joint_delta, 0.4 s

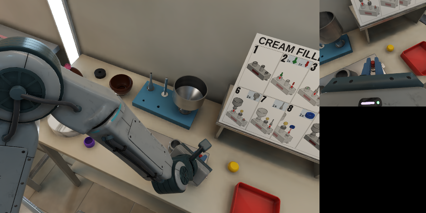R joints -9 36 -49 129 129 42 52, 546 -245 123, 72 -18 -67, -25 -97 -1, 11. Torso joints 548. Camera 219 -242 765, 53 26 -81, 51 -86 6

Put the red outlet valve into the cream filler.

R505522506501521517488490
